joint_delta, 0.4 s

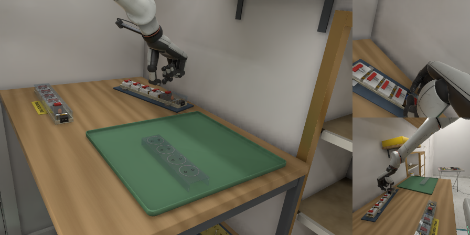R joints -6 23 99 10 26 -30, 722 120 61, 0 1 -100, 96 28 0, 0, tips 24 51 154, 26 82 157, 9 62 105, -14 57 94, -30 56 85. Torso joints 404. Camera 207 -762 365, 51 77 -38, 85 -53 8

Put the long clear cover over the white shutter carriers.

R502498503499499499506t500494500i499506500m500500500r500500500l500500500
